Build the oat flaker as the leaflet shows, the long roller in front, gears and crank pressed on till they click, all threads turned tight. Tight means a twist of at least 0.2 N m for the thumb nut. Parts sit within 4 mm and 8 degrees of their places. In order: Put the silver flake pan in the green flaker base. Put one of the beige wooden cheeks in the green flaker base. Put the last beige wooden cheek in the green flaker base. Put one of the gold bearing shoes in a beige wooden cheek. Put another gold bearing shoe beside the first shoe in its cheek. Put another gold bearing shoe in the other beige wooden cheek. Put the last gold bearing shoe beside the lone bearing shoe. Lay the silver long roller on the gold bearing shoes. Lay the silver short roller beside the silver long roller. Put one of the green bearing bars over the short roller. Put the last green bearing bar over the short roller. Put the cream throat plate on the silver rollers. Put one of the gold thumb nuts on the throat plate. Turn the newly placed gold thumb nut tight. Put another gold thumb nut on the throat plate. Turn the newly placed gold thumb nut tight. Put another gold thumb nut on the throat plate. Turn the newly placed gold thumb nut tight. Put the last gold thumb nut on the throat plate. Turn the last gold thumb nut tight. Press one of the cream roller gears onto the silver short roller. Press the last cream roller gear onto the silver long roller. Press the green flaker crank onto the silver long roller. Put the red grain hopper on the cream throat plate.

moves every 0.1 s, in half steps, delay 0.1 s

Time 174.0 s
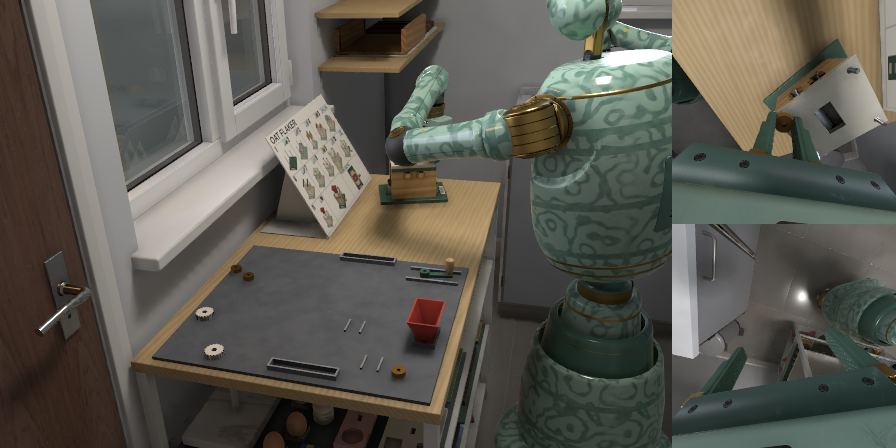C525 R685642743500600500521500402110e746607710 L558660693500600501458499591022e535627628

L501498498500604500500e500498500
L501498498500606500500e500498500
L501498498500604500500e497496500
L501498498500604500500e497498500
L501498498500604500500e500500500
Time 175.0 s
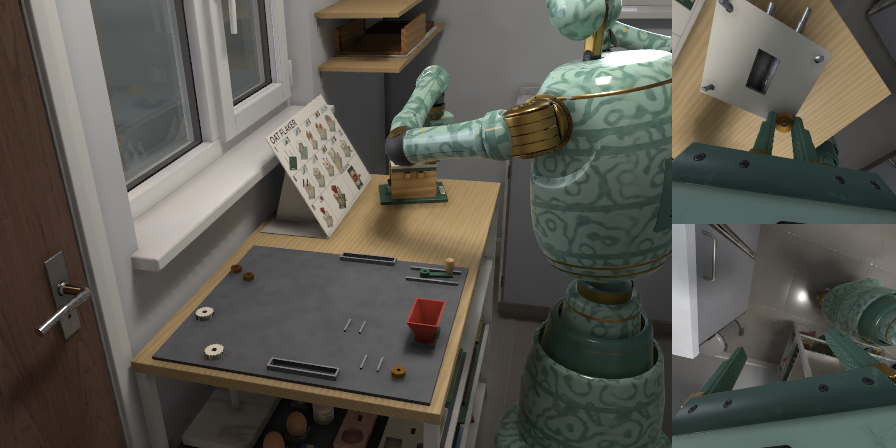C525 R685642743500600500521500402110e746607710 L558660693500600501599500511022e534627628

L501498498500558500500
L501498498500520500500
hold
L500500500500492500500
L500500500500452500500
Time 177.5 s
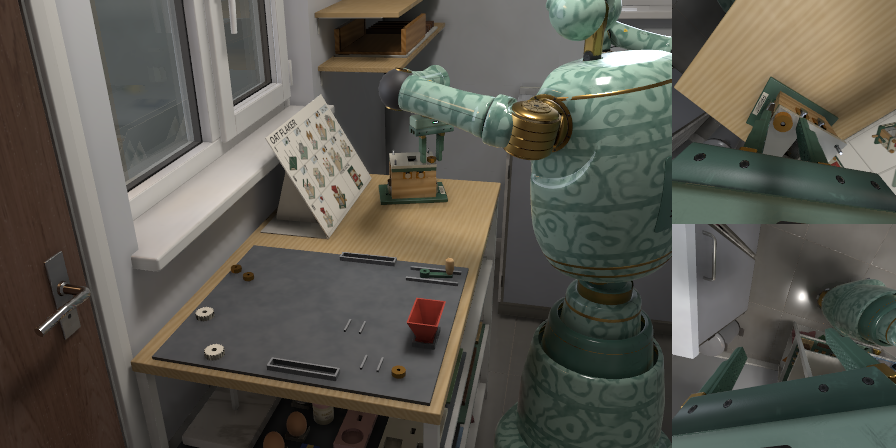C525 R685642743500600500521500402110e746607710 L558660693500600500408500461036e532591627

L500498500500398500500
L500498500502438501500
hold
L500500497501498498500
L498500499501500498464
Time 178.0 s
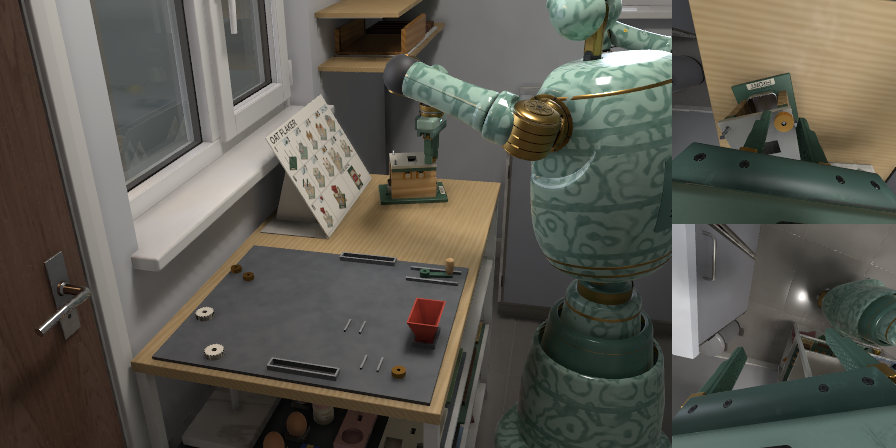C525 R685642743500600500521500402110e746607710 L559660693499600501455500411036e534585628

hold
hold
hold
hold
hold
L501498498499548502500
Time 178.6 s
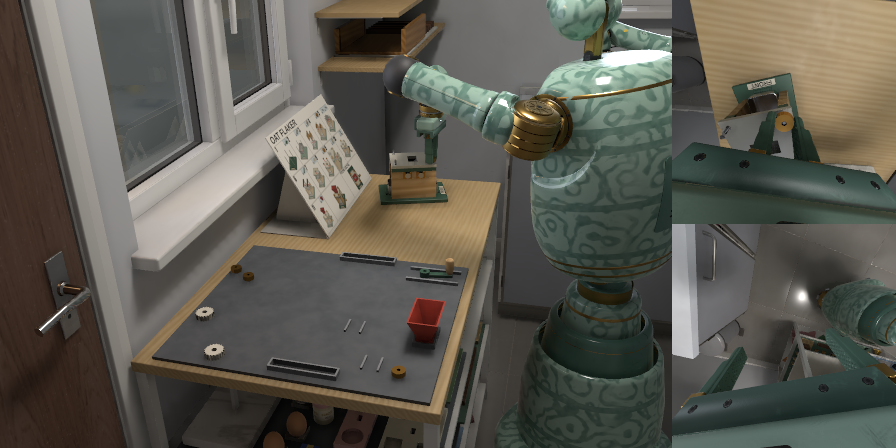C525 R685642743500600500521500402110e746607710 L559660693500600501455501411024e534585628

L501498498499594502500
L501500498498606499500
L500500497498606499500
L500500497500610500500
L500500497500608500500
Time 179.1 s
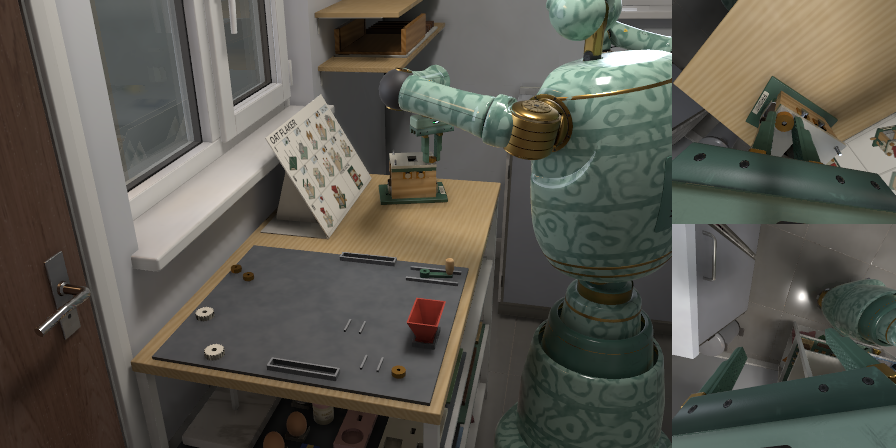C525 R685642743500600500521500402110e746607710 L559660693500600501403500477024e531592627

L500500497500608500500
L500500497499610502500
L500500497499608502500
L500500497500610500500
L498500499500608500500
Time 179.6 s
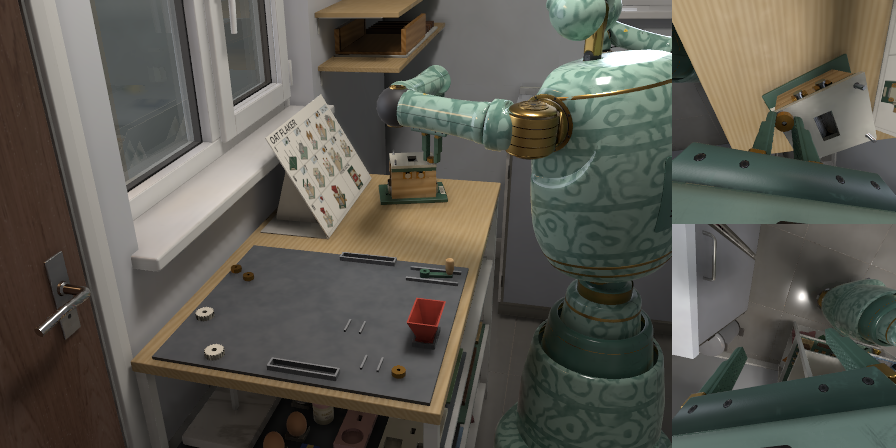C525 R685642743500600500521500402110e746607710 L559660693500600501440499580023e530604627

L498500499499608502500
L498500499499608502500
L498500499500610500500
L498500499500610500500
L498500499500610500500
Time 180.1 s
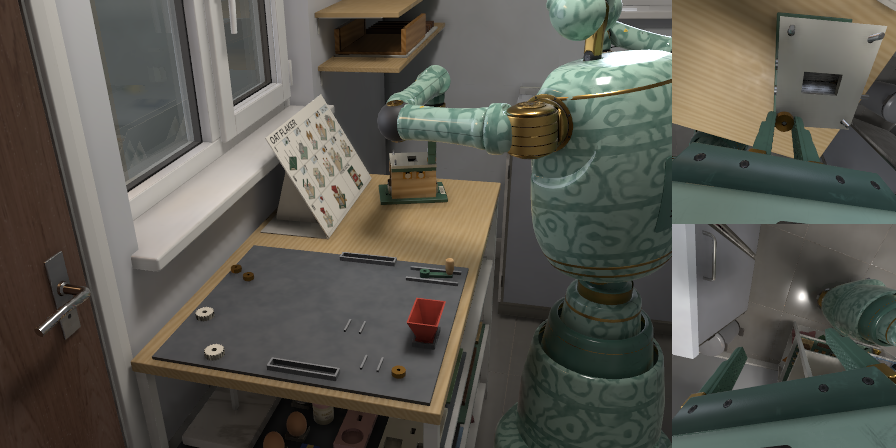C525 R685642743500600500521500402110e746607710 L559660693500600500529500596023e530611627

L498500499500608500500
L500500500500608500500
L500500500500610500500e510540503
L500500500500610500500
L500500500501608498500
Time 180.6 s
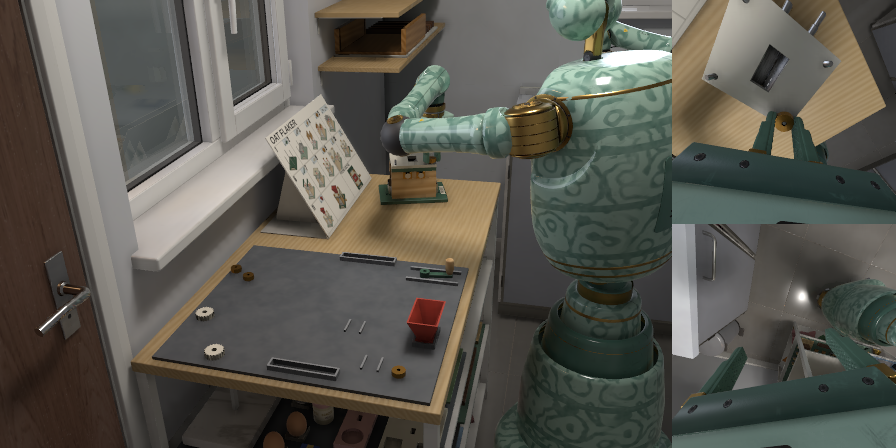C525 R685642743500600500521500402110e746607710 L559660693499600500597501523023e532620627

L502500501501600498513
L502500501500564500500
hold
hold
L501498498501492498500
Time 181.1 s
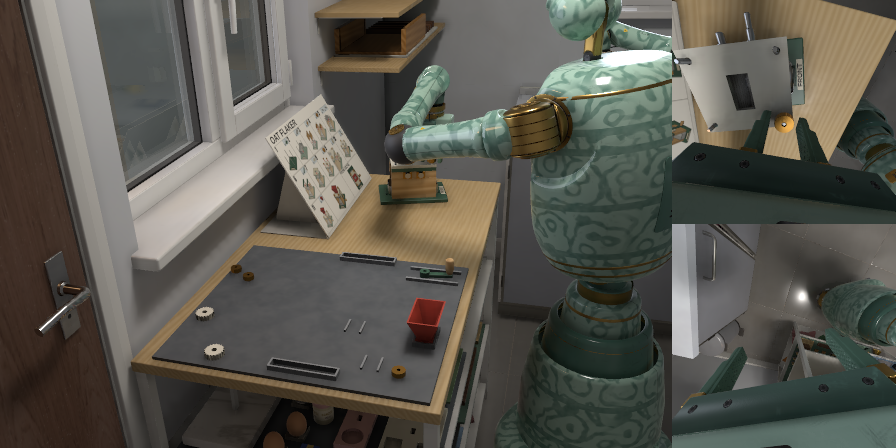C525 R685642743500600500521500402110e746607710 L558660693499600500594501465036e534626628

L501498498501454498500
L500500500500412500500e492478497
L500498500500394500500
L501498498500390500500
L500498497500390500500
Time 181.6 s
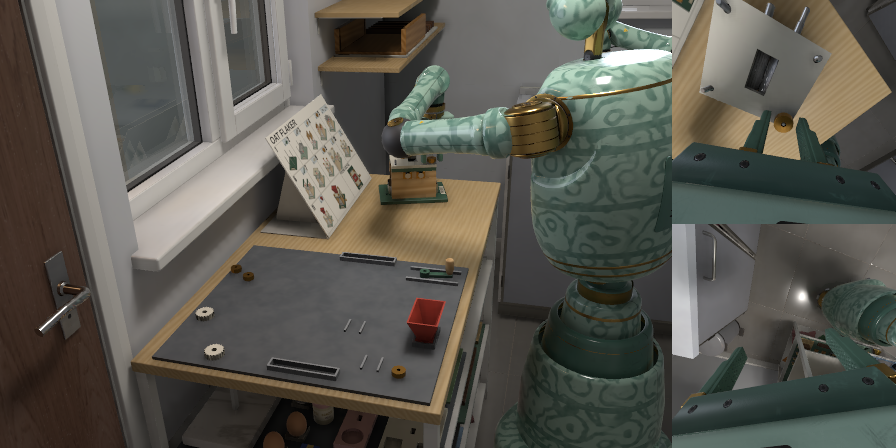C525 R685642743500600500521500402110e746607710 L559660693500600500591500540036e532619627

L498498499500392500500
L500498500500392500500
L500498500500392500500e496474499
L500498500500392500500
L500498500500392500500
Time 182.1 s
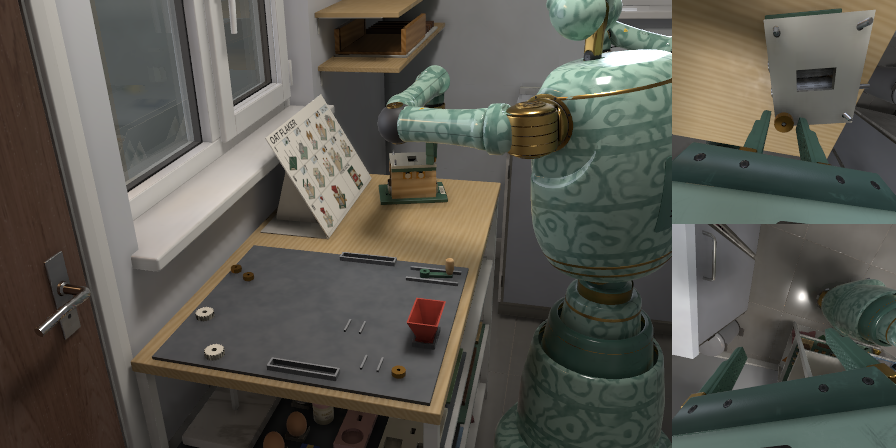C525 R685642743500600500521500402110e746607710 L559660693500600500511500599036e530610627

L501498498500392500500
L501500498500392500500
L498500499500392500500
L498498499500390500500
L501496498500392500500
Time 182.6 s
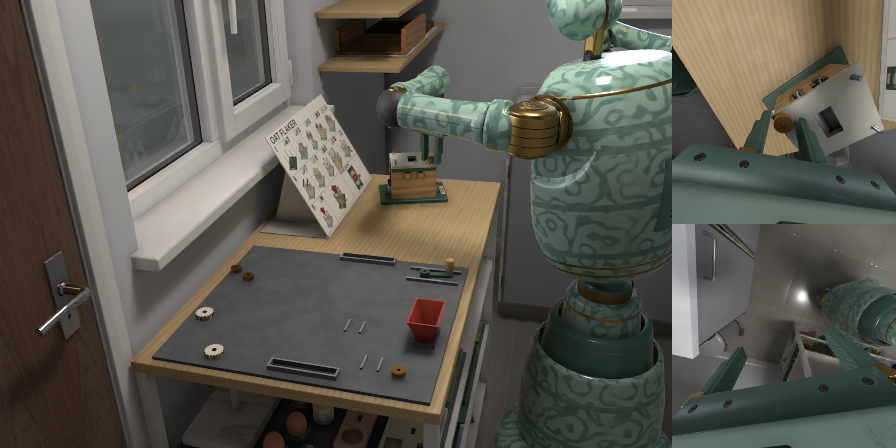C525 R685642743500600500521500402110e746607710 L558660693500600500427499568036e530603627

L501498498500392500500
L500498500502392501500
L500498500502390501500
L501498498501392498500
L498498499501392498500
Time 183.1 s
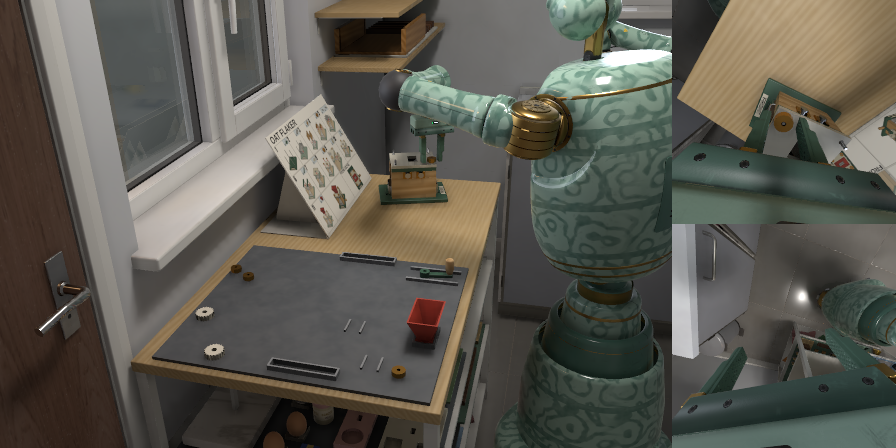C525 R685642743500600500521500402110e746607710 L559660693499600501404499471036e531593627

L498498499500392500500
L501498498500400500500
L500498500500436500500
hold
hold
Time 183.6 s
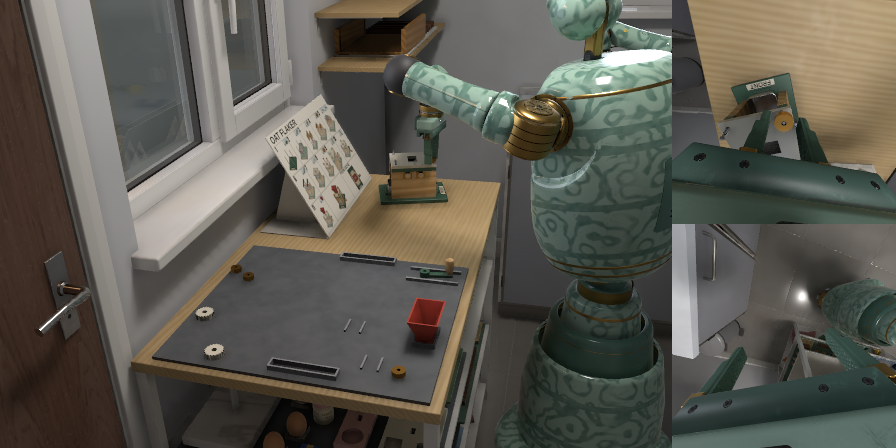C525 R685642743500600500521500402110e746607710 L558660693499600500455500411036e534585628

L501500498500500500464
hold
hold
L501500498500502500500
L501500498500510500500
L501500498500546500500
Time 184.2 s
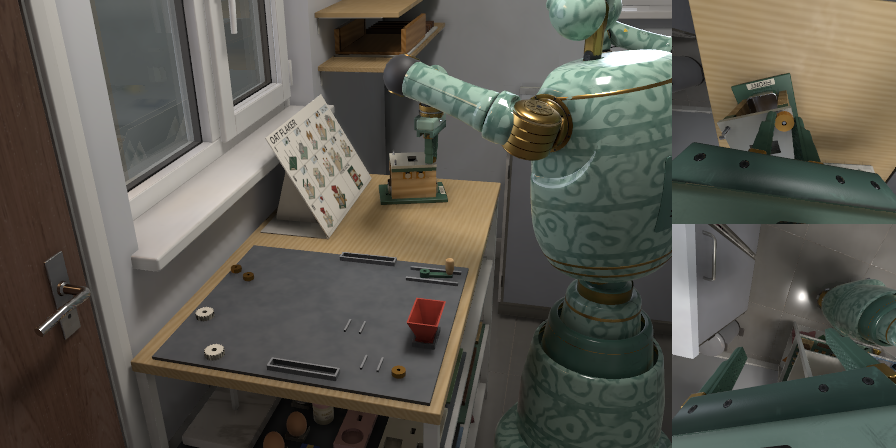C525 R685642743500600500521500402110e746607710 L559660693500600500454500411024e534585628

L501500498500580500500
L501500498500560500500
hold
L500500497
L500500497500500500500
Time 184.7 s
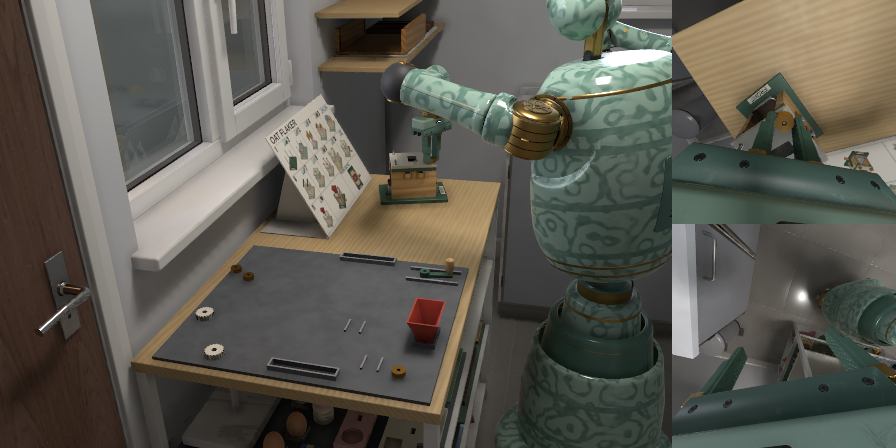C525 R685642743500600500521500402110e746607710 L559660693499600500422500437024e532589628

L500500497500508500500
L500500497500546500500
L500500497500588500500
L500500497500606500500
L500500497500608500500
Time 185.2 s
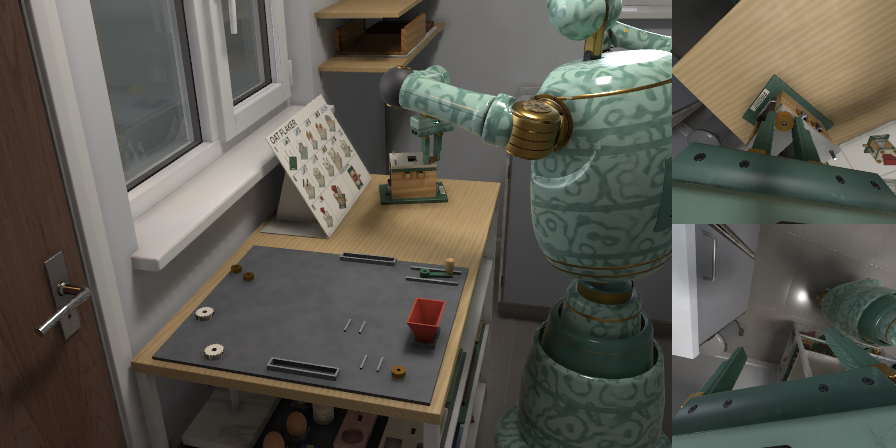C525 R685642743500600500521500402110e746607710 L559660693499600501405500467024e531592627

L500500497500608500500
L500500497499610502500
L498500496499610502500
L498500496499608502500
L497500498499608502500
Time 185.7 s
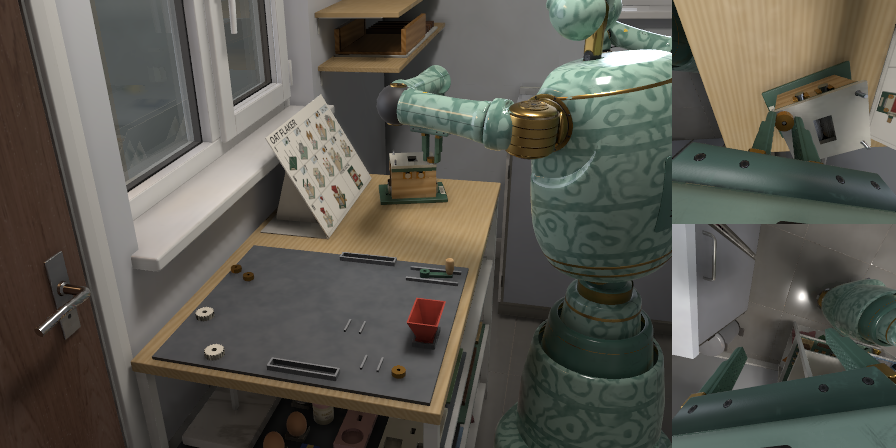C525 R685642743500600500521500402110e746607710 L559660693500600501424499565024e530602627

L497500498500610500500
L497500498500608500500
L498500499499608502500
L498500499499608502500
L497500500500608500500
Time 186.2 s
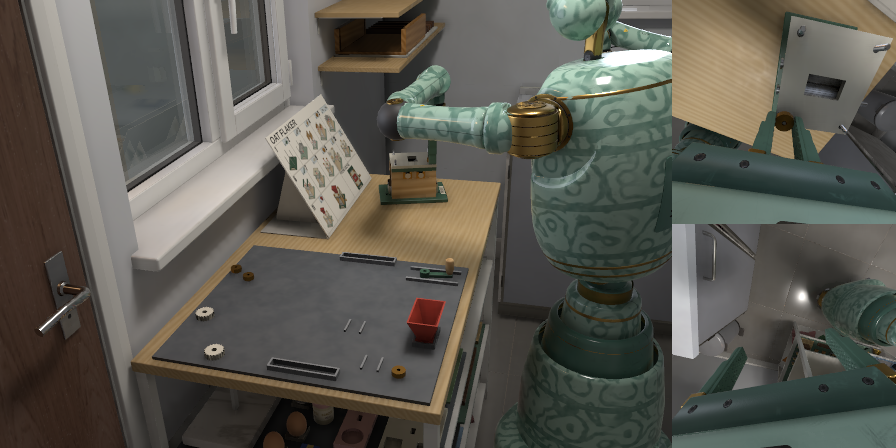C525 R685642743500600500521500402110e746607710 L559660693500600501519499598024e530611627

L497500500500610500500
L497500500500608500500e509540504
L499500502500608500500
L499500502502608501500
L499500502502608501500
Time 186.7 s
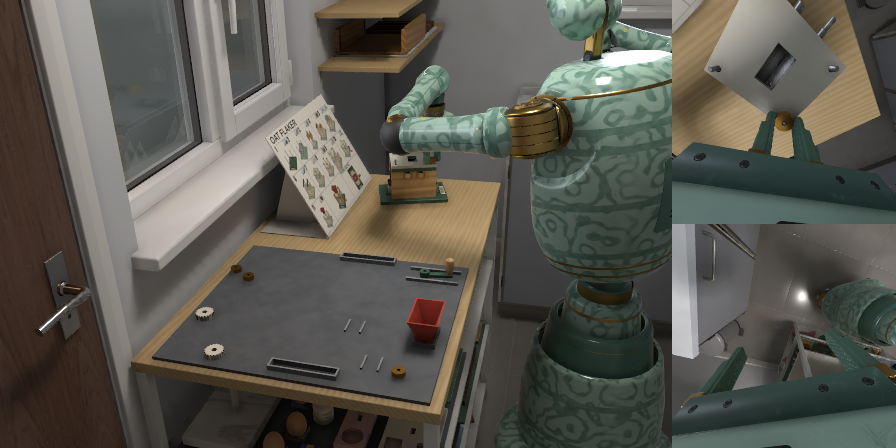C525 R685642743500600500521500402110e746607710 L559660693500600500594500534024e532620627

L502500501500602500512
L502500501500564500500
hold
hold
L502500501501500498500
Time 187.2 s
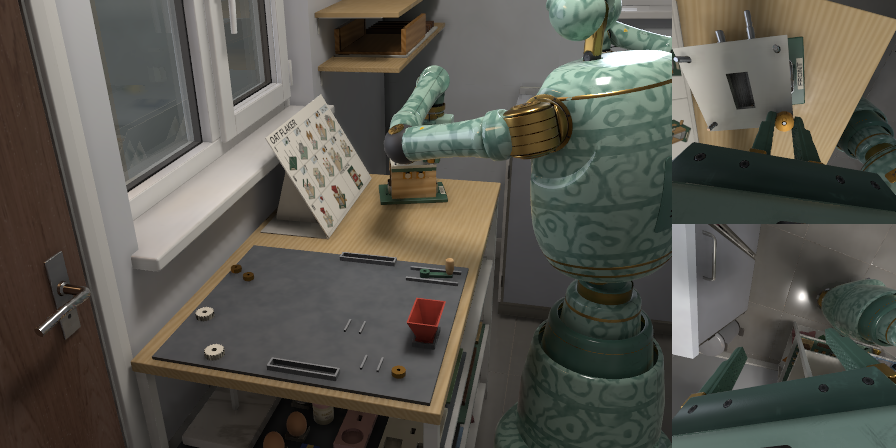C525 R685642743500600500521500402110e746607710 L558660693499600500594501465024e534625628

hold
L502500501502490501500
L501498498502452501500e498492499
L501498498500412500500
L500498500500394500500
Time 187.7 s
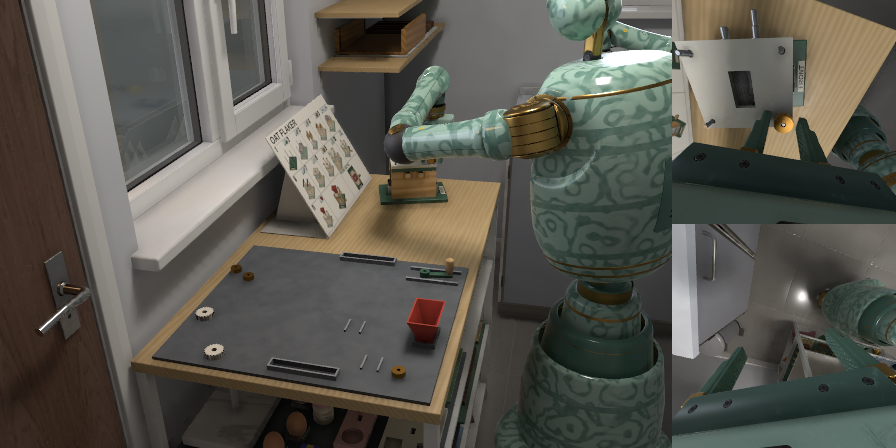C525 R685642743500600500521500402110e746607710 L559660693499600501598501480036e534625628

L498500499500392500500
L500498500501390498500
L500498500501392498500
L498498499500392500500
L498498499500392500500e494472498
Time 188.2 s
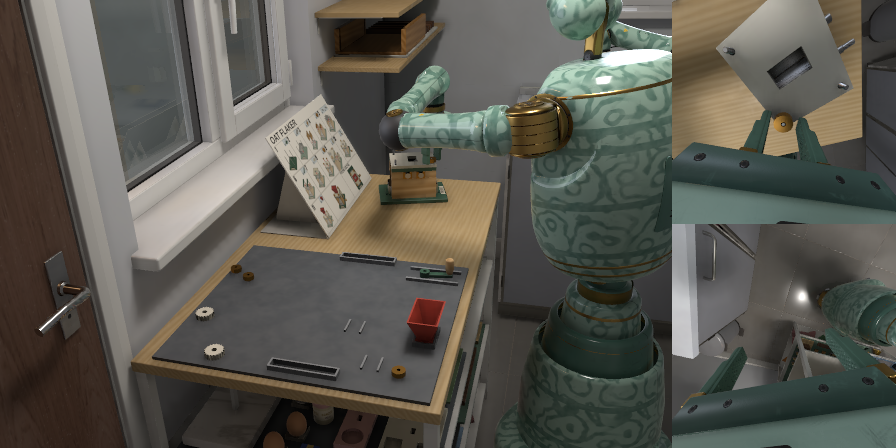C525 R685642743500600500521500402110e746607710 L558660693500600501560500580036e530613627

L501498498500390500500
L501498498500392500500
L500498500500392500500
L501498498500390500500
L501498498500392500500
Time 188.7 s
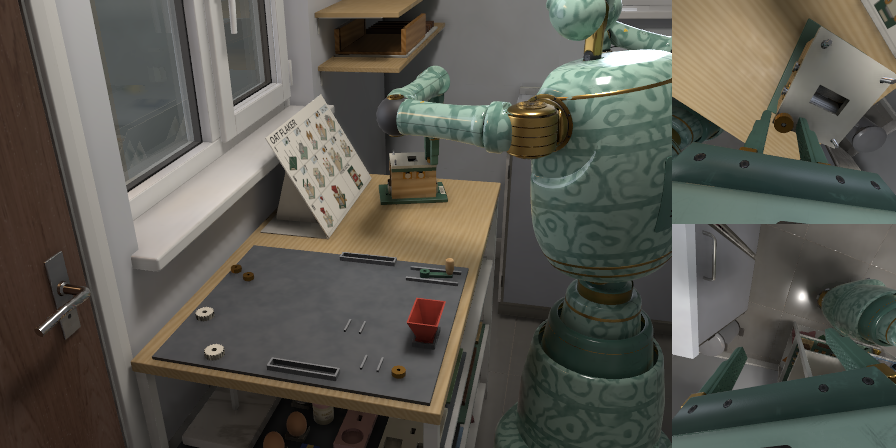C525 R685642743500600500521500402110e746607710 L558660693500600501470499595036e530606627

L500498500500394500500
L500500500500394500500
L501500498500392500500
L501498498500392500500
L498496499503392500500
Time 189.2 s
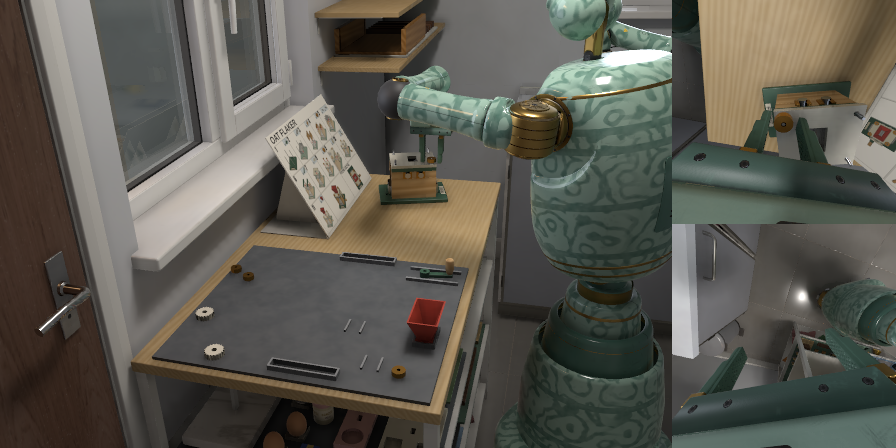C525 R685642743500600500521500402110e746607710 L559660693499600500401499512036e531595627

L498498499503390500500
L498498499500392500500
L500498500500392500500
L503498500501400498500
L501498498501438498500
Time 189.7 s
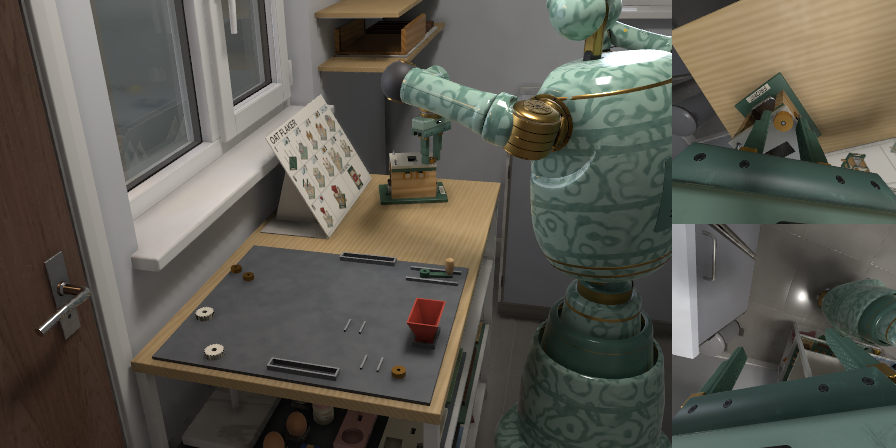C525 R685642743500600500521500402110e746607710 L559660693499600500439500421036e534586628

L498498499500478500500
L500500500
L501500498500502500464
hold
L500498500
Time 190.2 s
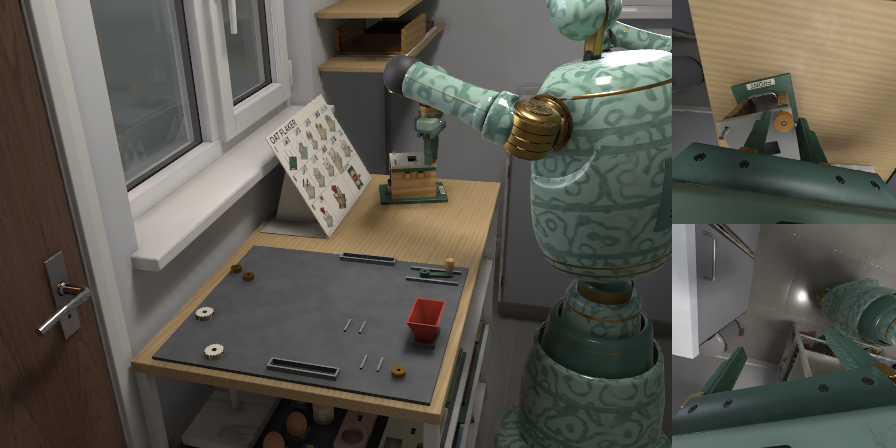C525 R685642743500600500521500402110e746607710 L559660693500600500454500411036e534585628

hold
hold
hold
hold
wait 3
L501500498500546500500
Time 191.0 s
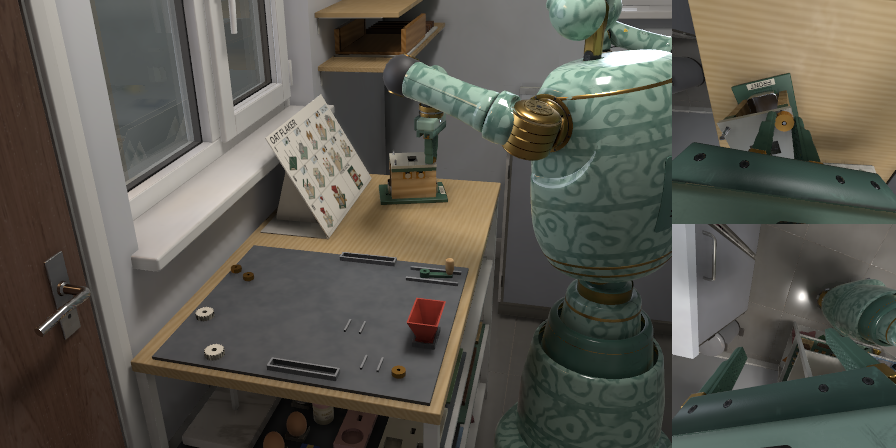C525 R685642743500600500521500402110e746607710 L559660693500600500454500411024e534585628

L501500498500592500500
L501500498500606500500
L501500498500608500500
L500500497500608500500
L500500497499610502500
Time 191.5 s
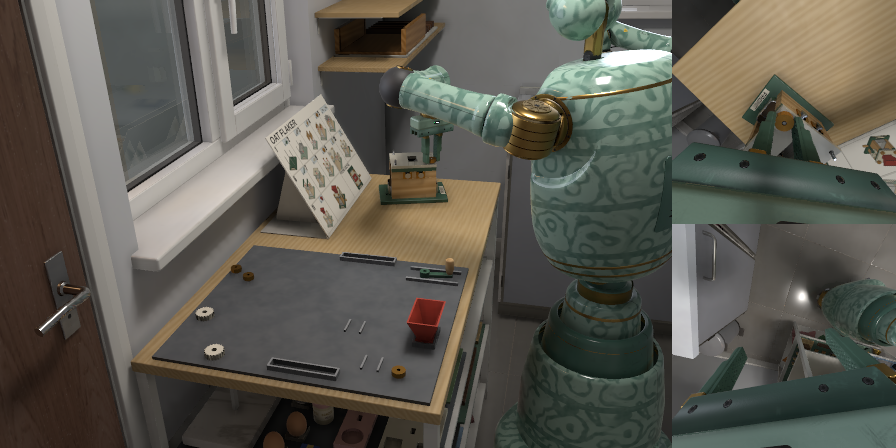C525 R685642743500600500521500402110e746607710 L559660693500600501406500467024e531592627

L500500497499608502500
L500500497499608502500
L500500497499608502500
L498500496499608502500
L497500498500608500500
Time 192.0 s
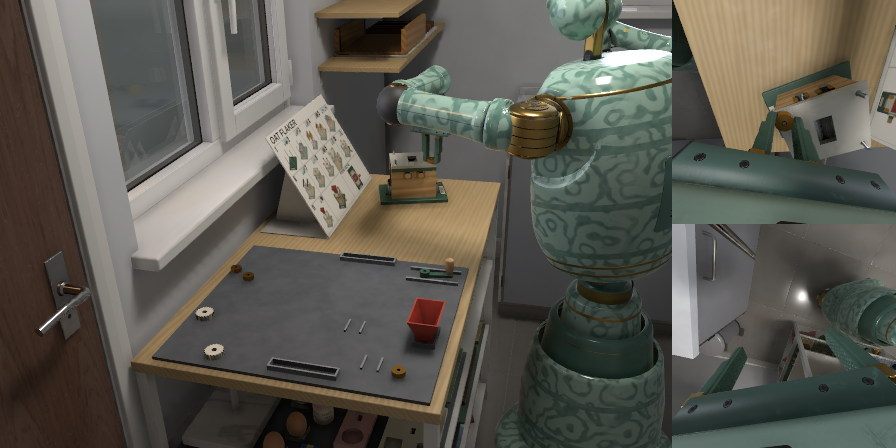C525 R685642743500600500521500402110e746607710 L559660693500600501424499565024e530602627

L498500499500608500500
L498500499499610502500
L500500500499610502500
L501500498500610500500
L501500498500610500500
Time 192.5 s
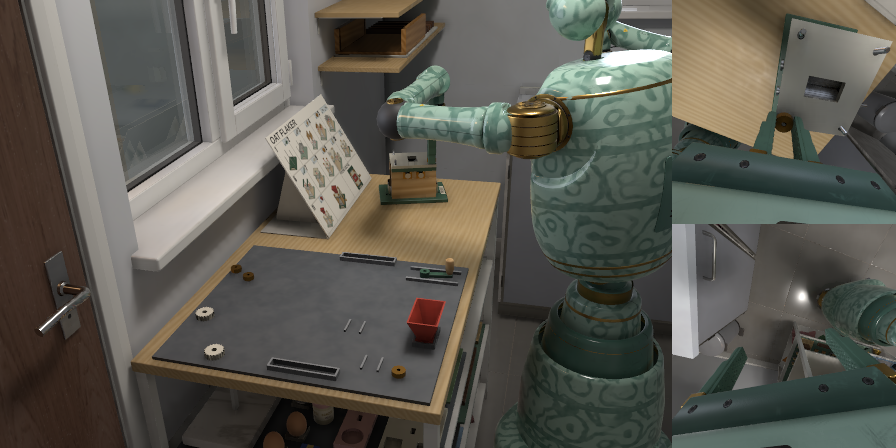C525 R685642743500600500521500402110e746607710 L558660693499600500518500598022e530610627

L501500498500608500500e508540503
L501500498500610500500
L501500498500608500500
L501500498500608500500
L501500498500610500500
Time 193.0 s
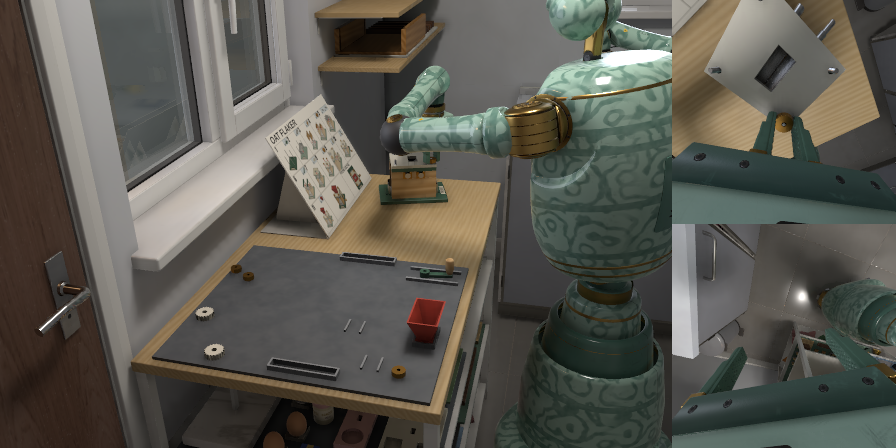C525 R685642743500600500521500402110e746607710 L558660693499600501594500534022e532620627

L501500498500602500500
L501500498500562500500
L501500498500522500500e508512503
hold
hold
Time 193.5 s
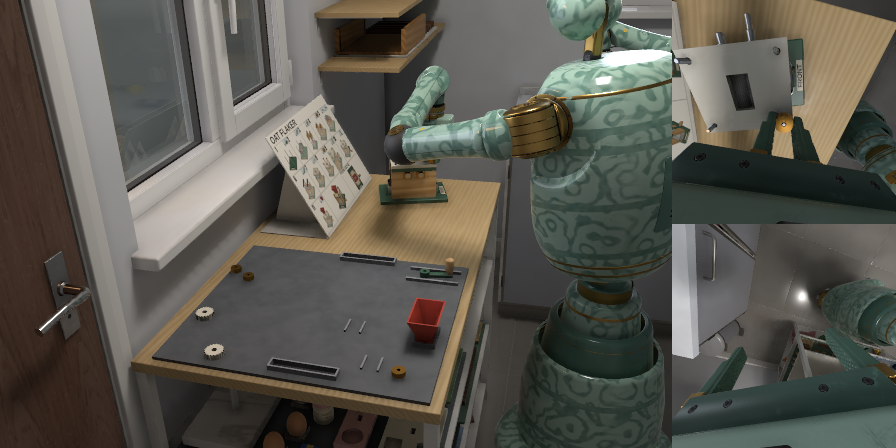C525 R685642743500600500521500402110e746607710 L558660693500600501594501465022e534626628

L501500498500500500514
L501500498500492500500
L501500498500458500500
L500498500500420500500
L498498499500404500500
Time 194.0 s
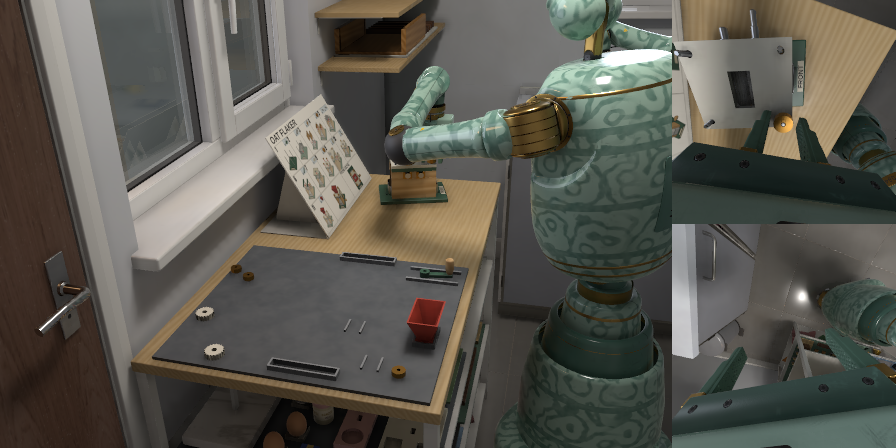C525 R685642743500600500521500402110e746607710 L559660693500600501598501478036e534625628

L498498499500400500500
L500498500500400500500
L500498500500400500500e493476500
L498498499500400500500
L500500497500400500500
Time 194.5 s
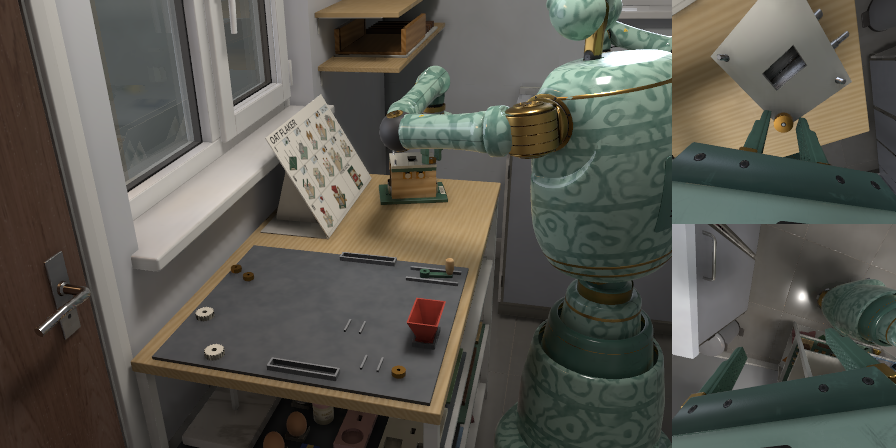C525 R685642743500600500521500402110e746607710 L559660693500600500568500573036e530615627

L501498498500400500500
L501498498500400500500
L500498500500400500500
L500498500500402500500
L500498500502402501500
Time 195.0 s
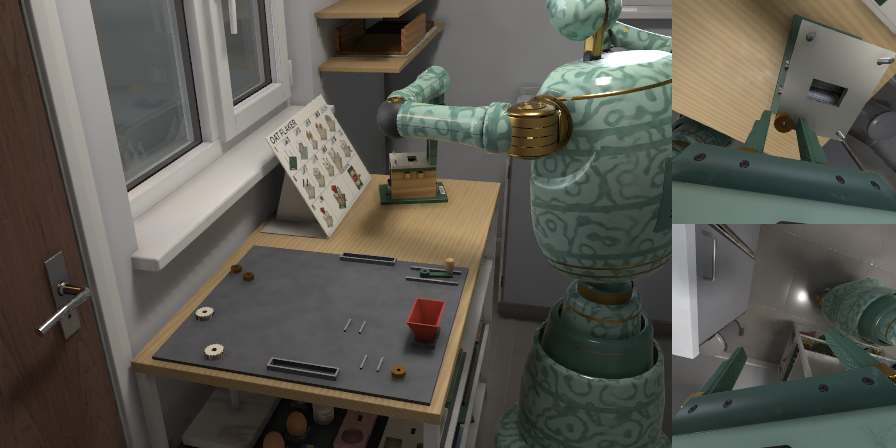C525 R685642743500600500521500402110e746607710 L559660693499600500489500599036e530608627

L501498498502402501500
L501498498501402498500
L500500500501402498500
L498500499500402500500
L501498498500408500500
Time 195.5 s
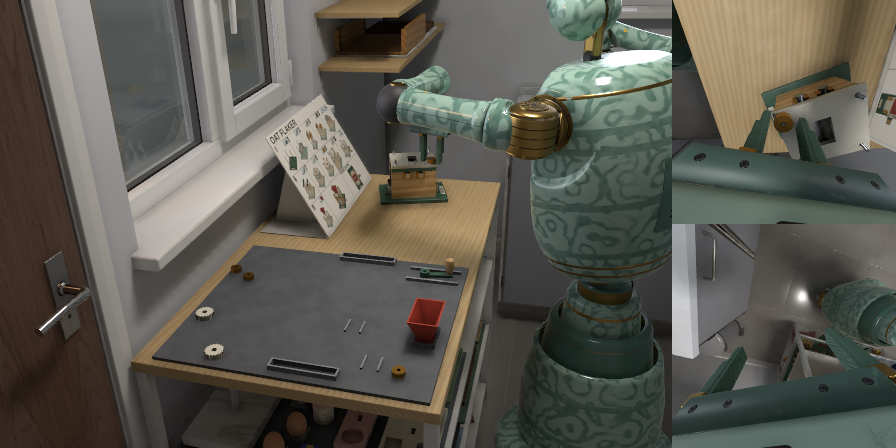C525 R685642743500600500521500402110e746607710 L559661693499600501413499548036e530599627

L501498498500442500500
L498498499500480500500
hold
L500498500500502500464
hold
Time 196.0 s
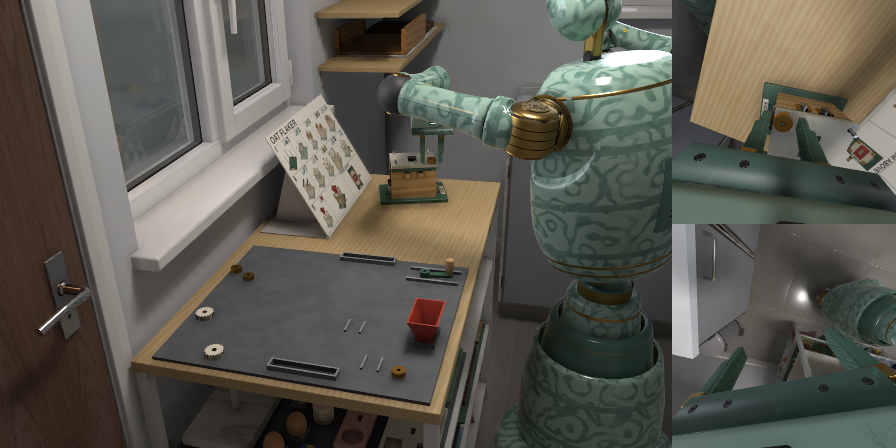C525 R685642743500600500521500402110e746607710 L558660693499600500400499505036e531595627

L498500499
hold
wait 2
L498500499500542500500
L498500499500584500500
L498500499500600500500
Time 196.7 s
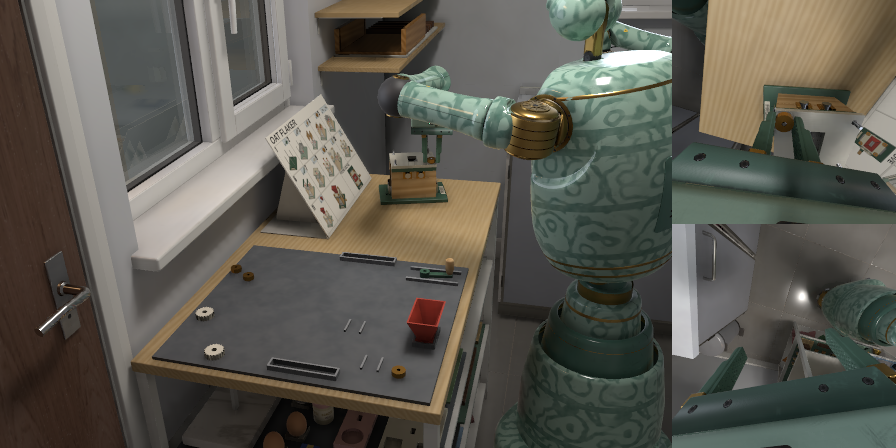C525 R685642743500600500521500402110e746607710 L559660693499600500404499528024e530596627

L498500499500600500500
L498500499500598500500
L500500500500600500500
L500500500500602500500
L500500500500602500500
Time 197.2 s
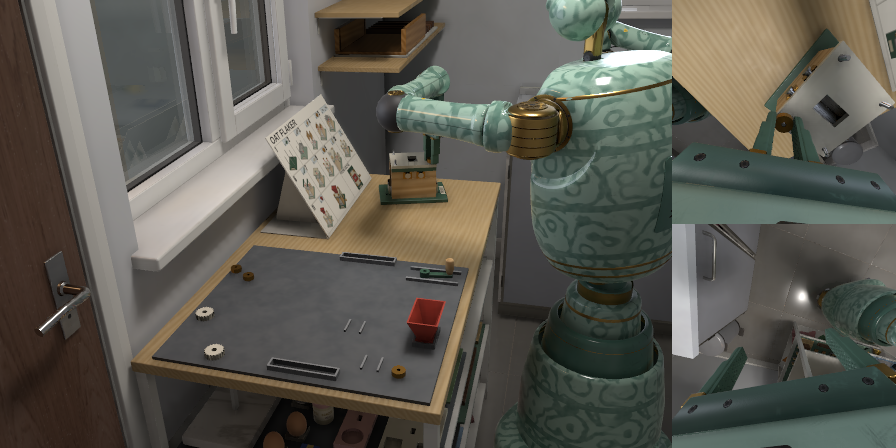C525 R685642743500600500521500402110e746607710 L558660693500600501467499594023e529605627

L500500500500600500500e504536501
L503500500500596500500
L501498498500488500500
hold
hold
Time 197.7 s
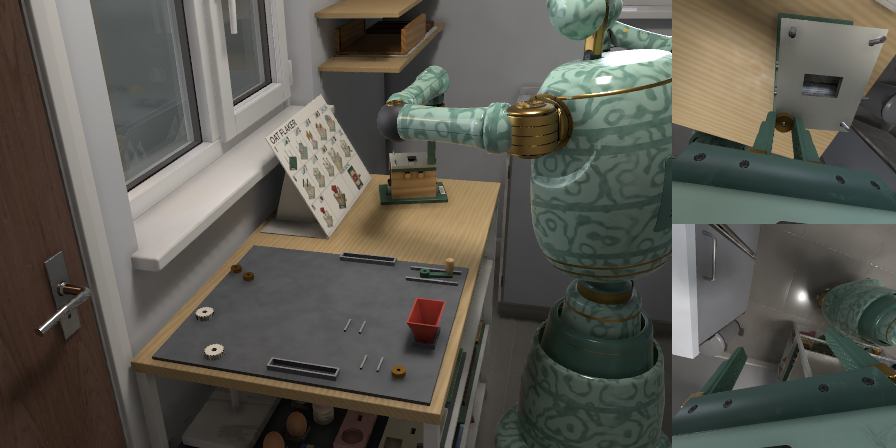C525 R685642743500600500521500402110e746607710 L558660693500600500509500600023e530610627

hold
hold
L500500500500498500516
hold
hold
hold
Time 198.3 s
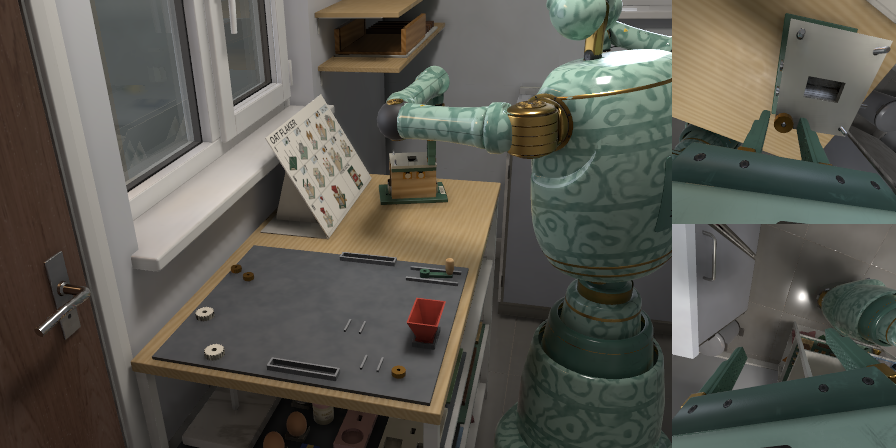C525 R685642743500600500521500402110e746607710 L558660693500600500508500600038e530610627

L500496497
L500478497500498500500
L495462494502494501500
L474466478502482504500
L449480459504468505500
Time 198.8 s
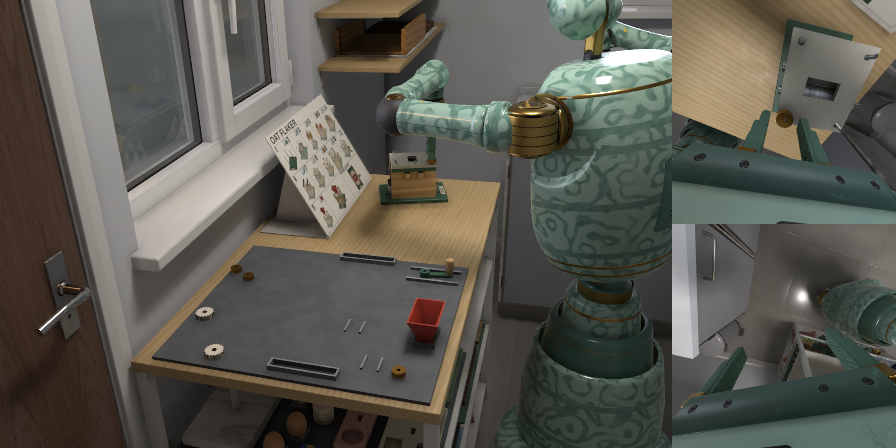C525 R685642743500600500521500402110e746607710 L557655692499600501504499600038e529607626

L428496443507458508500
L421508435508452509500
L419514434510450507500
L420514437508452506500
L418514433509450504500
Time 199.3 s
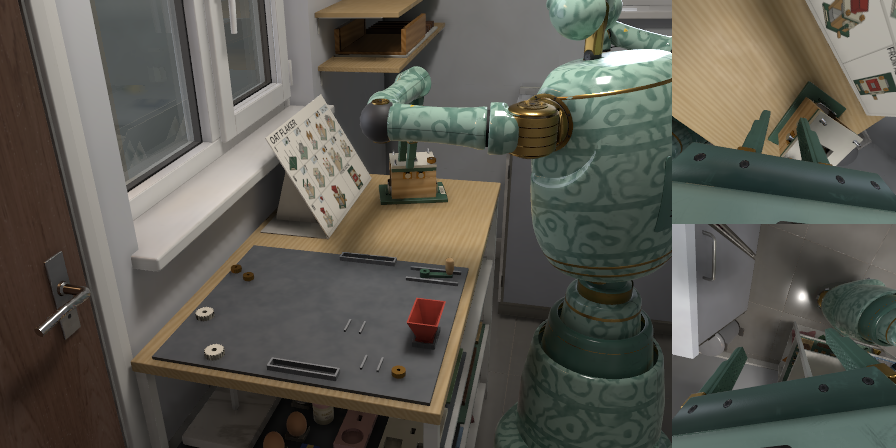C525 R685642743500600500521500402110e746607710 L535656674490599507458489590038e518604602

L419514434511452506500
L419514434512452507500
L419514434514452505500
L419512434515452504500
L418514433515452504500
